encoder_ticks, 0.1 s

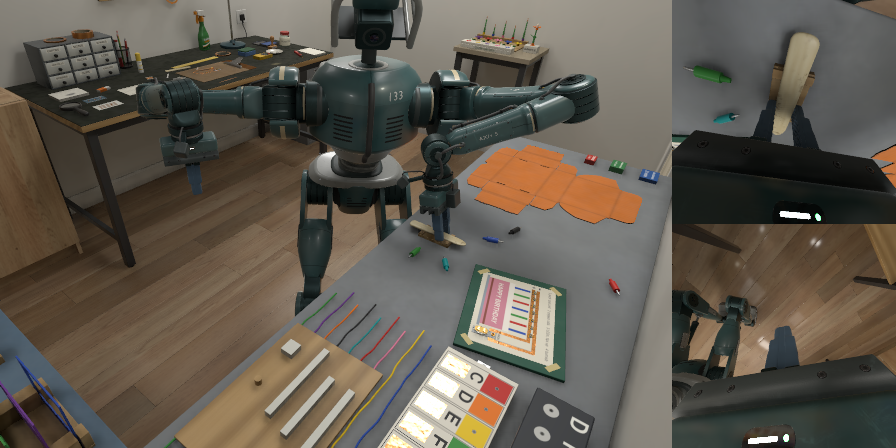R joints 110 92 -88 124 -78 109 -166, 306 -398 134, 0 0 -100, 34 -94 0, 0. L joints 116 39 -120 138 86 -79 -34, 318 174 22, 15 20 -97, -77 63 1, 23. Torso joints 265. Base. Camera 1166 -132 635, -82 5 -57, 4 100 3
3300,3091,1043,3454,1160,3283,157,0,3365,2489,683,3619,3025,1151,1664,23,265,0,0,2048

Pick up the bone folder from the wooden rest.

3300,3092,1043,3454,1160,3283,157,0,3386,2494,697,3619,3057,1141,1659,0,265,0,0,2048
